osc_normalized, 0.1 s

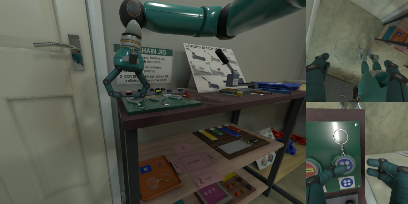R 451 -243 22, 6 12 -99, 40 91 13, 41, tips 0 -30 129, 12 28 131, -12 28 131. L 373 231 272, 0 0 -100, 0 -100 0, 126, tips 0 75 145, 12 -74 147, -12 -74 147. Base. Head -46 15. Camera 162 -67 96, 67 -69 -25, -72 -70 0

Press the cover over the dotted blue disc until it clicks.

[0.005, -0.002, -0.012, 0.014, -0.003, 0.000, 0.36, 0.000, 0.000, 0.000, 0.000, 0.000, 0.000, 0.000, 0.000, 0.000, 0.000, 0.000, 0.000, 0.000, 0.000, 0.000, -1.00, 0.000, 0.000, 0.000, 0.000, 0.000, 0.000, 0.000, 0.000, 0.000, 0.000, 0.000, 0.000, 0.000, 0.000]
